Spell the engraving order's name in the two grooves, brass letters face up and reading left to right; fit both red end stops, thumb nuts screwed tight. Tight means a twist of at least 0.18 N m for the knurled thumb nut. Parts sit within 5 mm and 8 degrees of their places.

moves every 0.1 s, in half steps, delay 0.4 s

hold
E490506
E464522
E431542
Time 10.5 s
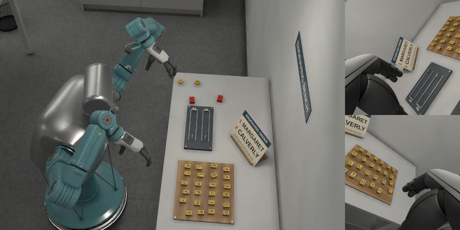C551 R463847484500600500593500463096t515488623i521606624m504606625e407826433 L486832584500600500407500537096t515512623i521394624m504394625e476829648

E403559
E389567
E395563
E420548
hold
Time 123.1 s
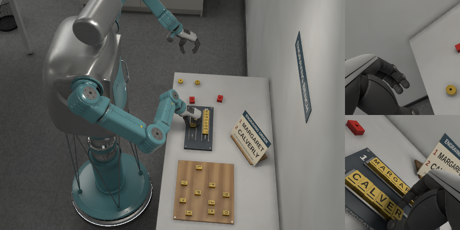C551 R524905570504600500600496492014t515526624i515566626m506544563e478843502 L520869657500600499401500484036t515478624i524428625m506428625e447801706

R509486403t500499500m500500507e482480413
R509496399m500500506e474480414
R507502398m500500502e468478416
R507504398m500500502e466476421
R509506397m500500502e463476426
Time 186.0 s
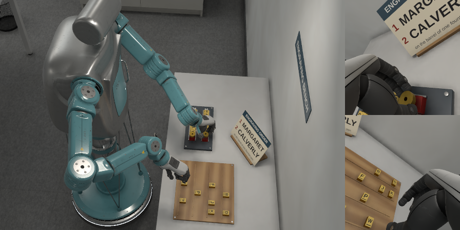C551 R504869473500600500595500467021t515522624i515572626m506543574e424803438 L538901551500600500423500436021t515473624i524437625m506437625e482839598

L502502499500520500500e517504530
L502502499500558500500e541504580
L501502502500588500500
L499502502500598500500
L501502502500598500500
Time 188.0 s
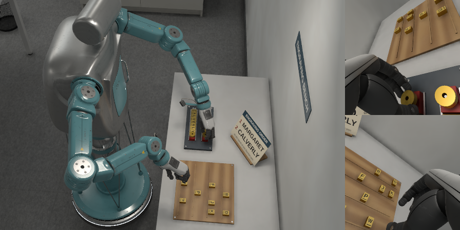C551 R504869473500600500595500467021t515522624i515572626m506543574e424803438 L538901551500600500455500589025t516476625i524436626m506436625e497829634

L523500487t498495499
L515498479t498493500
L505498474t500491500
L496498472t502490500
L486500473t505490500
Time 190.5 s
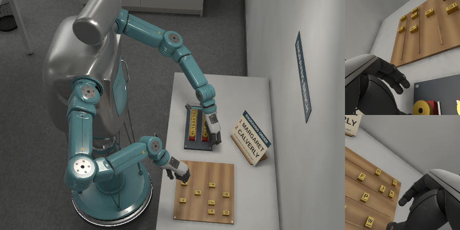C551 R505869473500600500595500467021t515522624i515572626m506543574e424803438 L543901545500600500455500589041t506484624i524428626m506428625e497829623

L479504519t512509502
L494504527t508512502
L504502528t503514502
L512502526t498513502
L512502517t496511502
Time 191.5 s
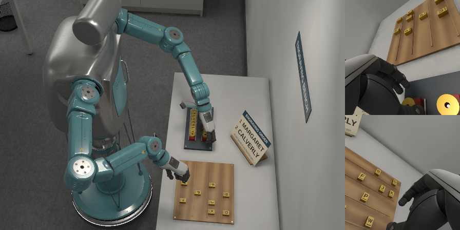C551 R504869473500600500595500467021t515522624i515572626m506543574e424803438 L538902549500600500455500589041t522484625i524428626m506428625e498828631

L517500501t498493499
L524500495t498493499
L521500485t499492499
L514498477
L506498473t502491499
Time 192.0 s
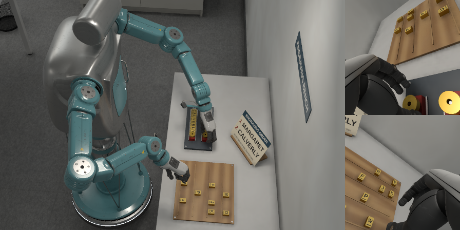C551 R504869473500600500595500467021t515522624i515572626m506543574e424803438 L539902549500600500455500589041t515484625i524428626m506428625e498828630

L496498472
L486500473t506493499
L477500480
L469502488t509499500
L471502502t509504502
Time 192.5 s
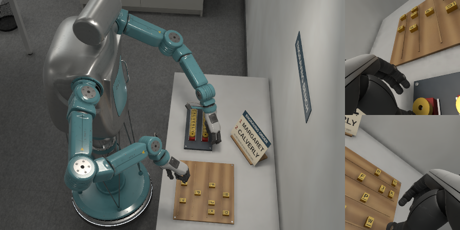C551 R504869473500600500595500467021t515522624i515572626m506543574e424803438 L544902546500600500455500589037t510480624i524428626m506428625e497829624

L477504513t507508502e505494524
L485504521t503510502
L493504525t500511502
L504504528t497511502
L512502526t495510501
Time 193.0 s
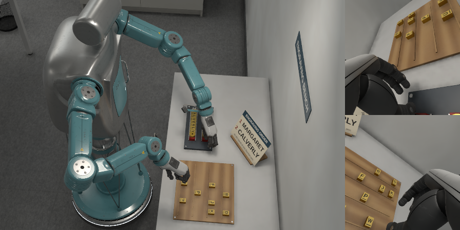C551 R504869473500600500595500467021t515522624i515572626m506543574e424803438 L538901543500600500455500589027t518470623i524428626m506428625e498828626

L520502519t493507501
L526502511t492503500
L525500499t492499499
L519500488t494496499
L513500479t497495499
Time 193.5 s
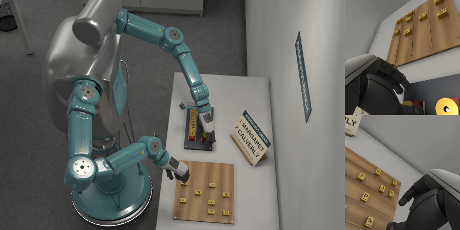C551 R504869473500600500595500467021t515522624i515572626m506543574e424803438 L538902548500600500455500589041t522484625i524428626m506428625e498828630

L506500477t500493500
L497500476t502493500
L488500474t505492500
L479500479t508492500
L471500486t511493500
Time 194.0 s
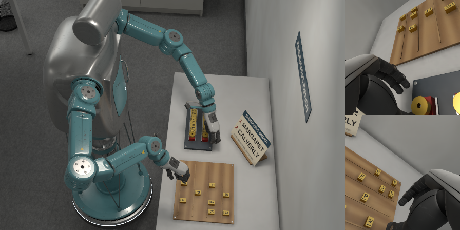C551 R504869473500600500595500467021t515522624i515572626m506543574e424803438 L543902547500600500455500589043t510486624i524428626m506428625e497828625

L468502497t514496500e505494517
L466502506t515503501e505492524
L479504521t513509502
L492504528t507511502
L504504528t502511502
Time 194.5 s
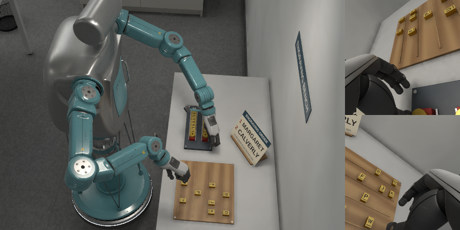C551 R505869473500600500595500467021t515522624i515572626m506543574e424803438 L541902543500600500456500590028t506471622i524428626m506428625e498828624

L511502524t498509502
L519500515t497507501
L523500508t495503501
L524500497t494500500
L522500489t493496500
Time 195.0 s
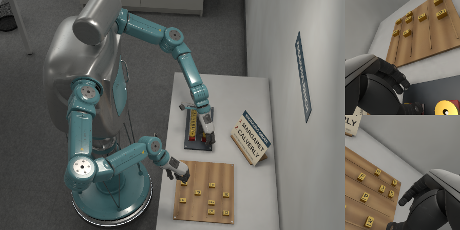C551 R504869473500600500595500467021t515522624i515572626m506543574e424803438 L537902547500600500455500589035t525478624i524428626m506428625e498827629

L515500481t492492499
L506500473t494489499
L496498472t497488499
L486498473t502488499
L477500480t506490499
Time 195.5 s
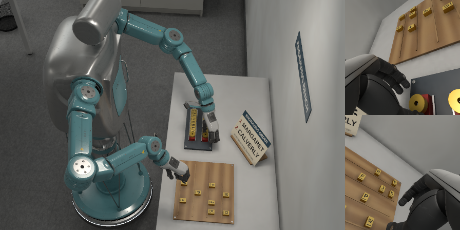C551 R504869473500600500595500467021t515522624i515572626m506543574e424803438 L543902548500600500455499589047t517490625i524428626m506428625e498828626

L471500486t509492499
L467502495t512498500
L469502507t512504502e506492521
L476498511t509509503
L482488503t505512503
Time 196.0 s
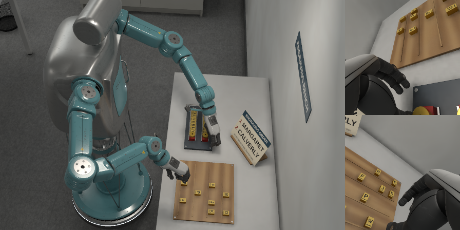C551 R505869473500600500595500467021t515522624i515572626m506543574e424803438 L542902543501600500455500589031t506474622i524428626m506428625e497828623

L492484521t501510502
L505490551t496503500
L509496552t495500500
L505498524
hold
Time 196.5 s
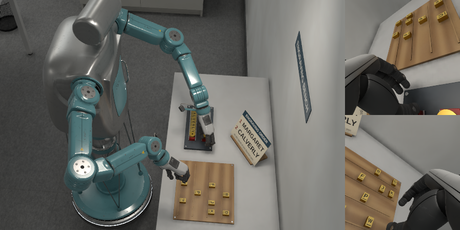C551 R504869473500600500595500467021t515522624i515572626m506543574e424803438 L536900544500600500455500589033t520476624i524428626m506428625e498826627

hold
hold
Le495512504
Le487532506
Le479544506
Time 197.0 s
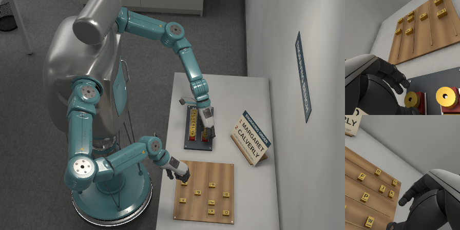C551 R504869473500600500595500467021t515522624i515572626m506543574e424803438 L537899552500600500455500589036t516479625i524428626m506428625e499825635

Le476548503
Le475548499
Le474548495
Le470546492
Le469544488
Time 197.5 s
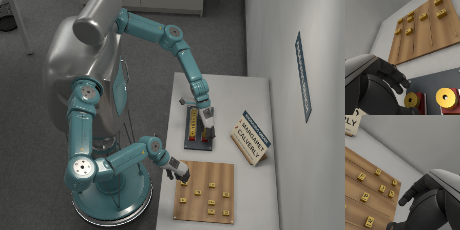C551 R504869473500600500595500467021t515522624i515572626m506543574e424803438 L537899552500600500455500589036t516479625i524428626m506428625e495833636

Le468540485
Le470538482
hold
L500502500
hold
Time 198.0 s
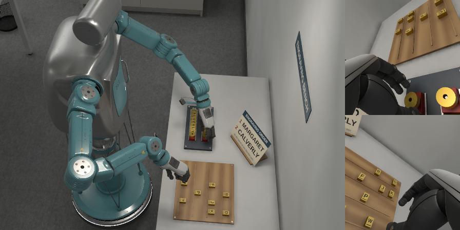C551 R504869473500600500595500467021t515522624i515572626m506543574e424803438 L537899552500600500455500589036t516479625i524428626m506428625e489843634

hold
L500500500500494500500
L500500500500468500500
L500500500500440500500
L499500498499424498500
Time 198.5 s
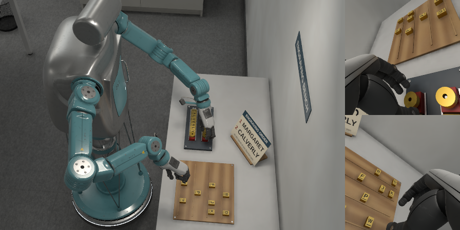C551 R504869473500600500595500467021t515522624i515572626m506543574e424803438 L537899552500600500455500589036t516479625i524428626m506428625e486848632

L499500498499422498500
L500500500500422500500
L500502500500426500500
L500512500502452499500e490502467
L500520500t500497500i500503500m500502501e504494493
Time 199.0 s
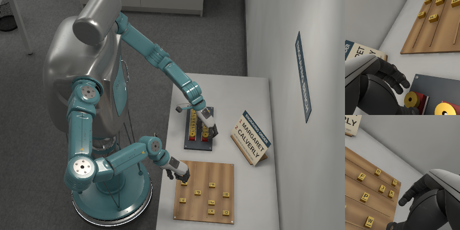C551 R504869473500600500595500467021t515522624i515572626m506543574e424803438 L537899552500600500417500555036t516479625i524428626m506428625e479854628

L502516501t500491500i500509500m500508501
L501508502t500488500i500511500m500512500
Lt500491498i499505499m500504498
L500500500500506500500t502480493i498507497m500506496
L502502499500538500500t503470487i498513494m500510493
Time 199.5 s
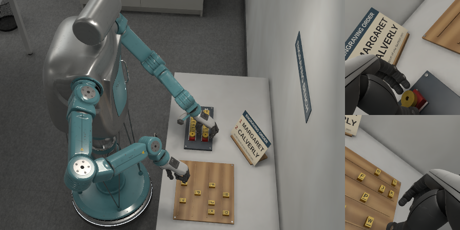C551 R504869473500600500595500467021t515522624i515572626m506543574e424803438 L537902552500600500403500523030t516475625i524432626m506431626e477855621

L502500499500574500500t504469486i498515494m499512494
L502498499500590500500t504469486i498516494m499512495
L501498498498594501500t503468486i497518494m499514495
L501498498498594501500t503468486i497519494
L501498498498592501500m500513495
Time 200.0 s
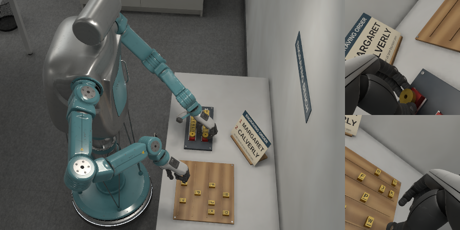C551 R504869473500600500595500468021t515522624i515572626m506543574e424803438 L537903552500600501412500548019t516470623i524435625m506436623e479854627

L499500498500590500500t502469487i498518494m500512495e543444477
L499498498500586500500t501476491i499515495m501508497e539440455
L499498498498558501500t500477492i499514495m501507497
L499498498498524501500t499476491i498515495
Lt499472489i498516494m500509496
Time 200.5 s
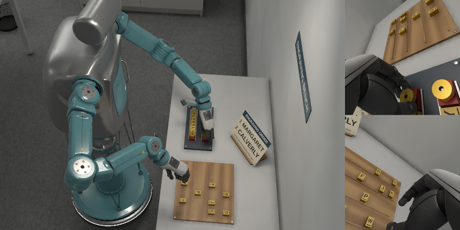C551 R504869473500600500595500467021t515522624i515572626m506543574e424803438 L537903552500600501478499598019t517470624i523435625m505438624e490842630

L498498499500502500500t499469487i497518494m500510496
Lt500467486i497519493m500512495
Lt499472489i498517495m500510496
Lt499488496i500507498m500504498
L498496499t500501500i501500500m499500500
Lt500501500i500499500m500499500
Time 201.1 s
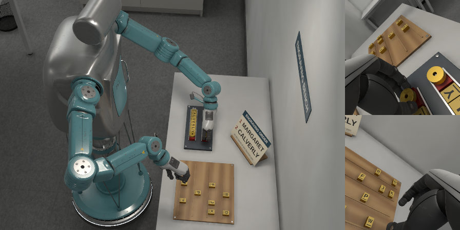C551 R504869473500600500595500467021t515522624i515572626m506543574e424803438 L538902552500600500504500600019t518470624i524435625m506438624e492838624

L498496501500498500500t500501500i500498500m500498500
L501498502500472500500t500501500i500497500m500498500
L500502500502442499500t500504500i500495500m500496500
L498502501500424500500t498507500i499495500m500494500
L498500499498420501500t498505500i499497500m500494500
L498500499498420501500t498503500m500496501
L499500498500412500500
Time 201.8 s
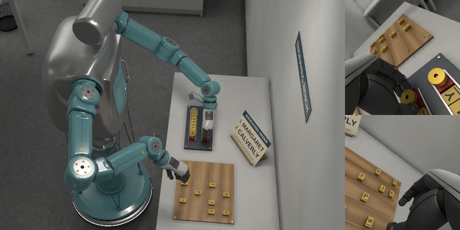C551 R504869473500600500595500467021t515522624i515572626m506543574e424803438 L538902552500600501490499599025t518473624i525432625m506435624e492839630

L502498499500402500500
L502498499499422498500
L502500499499462498500t499500500i500501500m500501500
Lt499494500i500506500m500506500
L501502502t500488500i500512500m500512500
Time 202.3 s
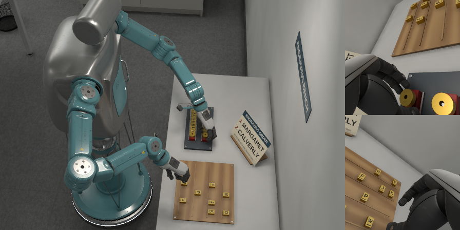C551 R504869473500600500595500467021t515522624i515572626m506543574e424803438 L537902552499600501430499571036t516478624i524428625m506428625e487845633

Lt500489500
Lt500496499i500502499m500502499
Lt502483494i499507497m500505496
Lt503471488i498513494m500512493
L502500499500514500500t504468486i498515494m500514493
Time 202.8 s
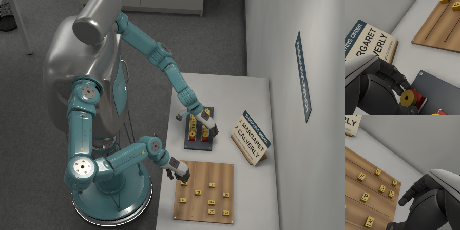C551 R504869473500600500595500467021t515522624i515572626m506543574e424803438 L537902552500600500409500542022t515472624i524435626m506436626e484849629

L502500499500538500500i497516494
L501498498500554500500t503467486i497518494m499515494
L501498498500560500500
L499498498498560501500t499467485
L499498496498558501500
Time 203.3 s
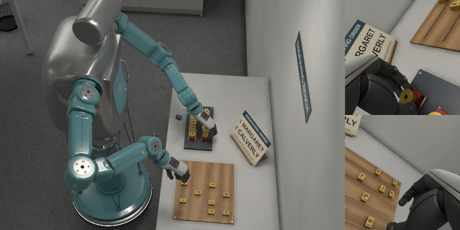C551 R504869473500600500595500467021t515522624i515572626m506543574e424803438 L537902552500600501413500549018t517470624i524436625m507437624e485848631

L499500496498558501500t497469487i497518494m500512495
L499500496500560500500t496470487i497517494m500511495
L497498497500560500500t494471488m500510495
L497498497500560500500t492472488m501508496
L495498497498546501500t491473489i498517494
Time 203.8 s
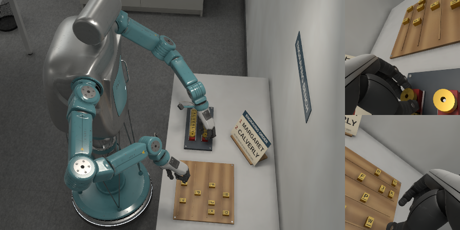C551 R504869473500600500595500467021t515522624i515572626m506543574e424803438 L538902552500600500445500584017t521470624i524435625m505439624e489843634

L493498496498524501500t492473489
L491498497t496475490m500506497
hold
Lt497477491i498517494
Lt497488497i499508498m500503499
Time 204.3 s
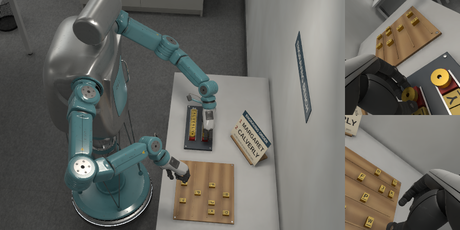C551 R505869473500600500595500467021t515522624i515572626m506543574e424803438 L538902552500600499493501600017t517469624i524434626m506441624e492838628

Lt500500499i500499500m501500500
Lt500501500m500499500
L493498498502502501500t500501500i500498500m500498500
L495486504i500498500
L495464512t501501499i500496500m500497499
L493454540t500506500i500494500m501491500
L488458572t499506500i500497500m501491500
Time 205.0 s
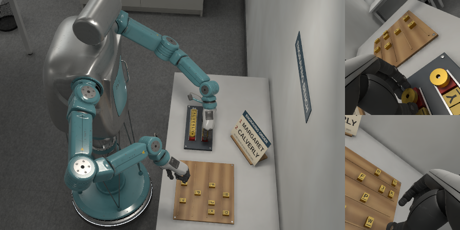C551 R504869473500600500595500467021t515522624i515572626m506543574e424803438 L538902552501600499494501600022t517473624i524433626m506438625e492838627

L485464594500492500500t498505501
L482470601500476500500t498501501i500501500m500498501e479492619
L482474601501462502500t499506501i500495500m500495501e471488617
L482476601499454502500t499511500i500489500m500489501e461488612
L482476601498448501500t500516500i500485500m500485500
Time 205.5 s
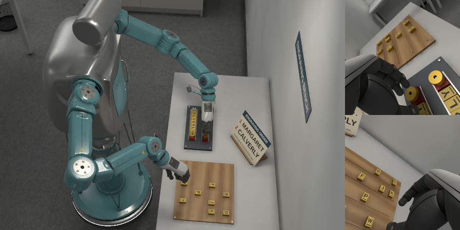C551 R504869473500600500595500467021t515522624i515572626m506543574e424803438 L536893562501600500494500600035t517478624i524427626m506429625e492836645

L482476601500444500500t500517500i500483500m500483500
L482474599501442502500t500517500i500484500m500483500
L482474599501442502500
L482476601501440502500t500506499
L482476601500440500500
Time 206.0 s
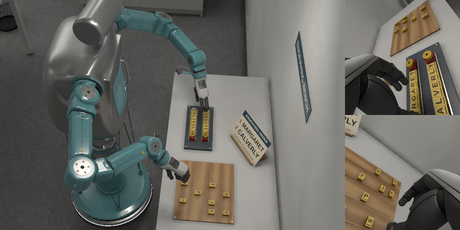C551 R504869473500600500595500467021t515522624i515572626m506543574e424803438 L531886590501600500456501590062t515491625i524415626m506415626e481833675

L482476601500440500500i500499500
L482476601501440502500
L484476601501442502500
L484476601500444500500
L484476599500446500500
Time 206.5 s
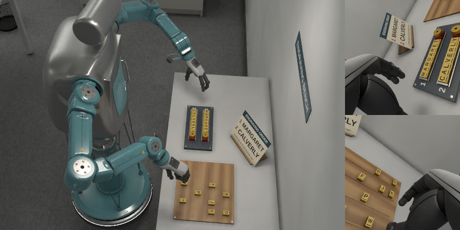C551 R504869473500600500595500467021t515522624i515572626m506543574e424803438 L527879615501600500418501558089t515505625i524401626m506401626e467828690

L483476597500448500500
L484480586501456502500
L489484568501470502500
L494490542500484500500
L497496518
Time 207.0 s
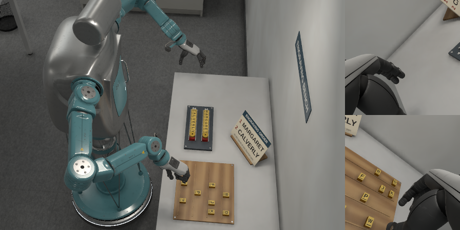C551 R504869473500600500595500467021t515522624i515572626m506543574e424803438 L522872645501600500400501503090t515506624i524400626m506401626e450813704

hold
hold
hold
hold
hold
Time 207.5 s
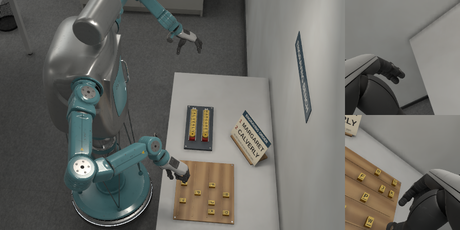C551 R504869473500600500595500467021t515522624i515572626m506543574e424803438 L520869657501600500401501483090t515506624i524400626m506401626e445806706

hold
hold
hold
hold
hold
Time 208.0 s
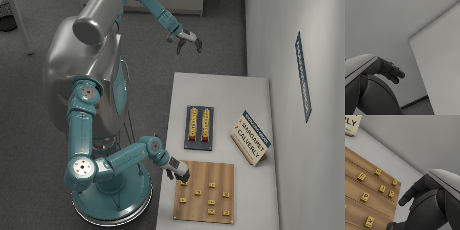C551 R504869473500600500595500467021t515522624i515572626m506543574e424803438 L520869657500600500401500484090t515506624i524400626m506401626e446806706

hold
hold
hold
hold
hold
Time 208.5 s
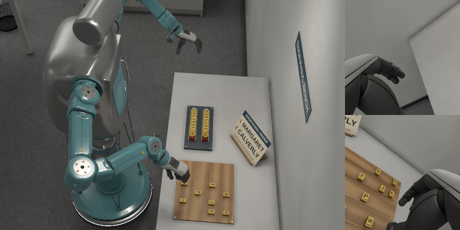C551 R504869473500600500595500467021t515522624i515572626m506543574e424803438 L520869657500600500401500484090t515506624i524400626m506401626e446806706

done
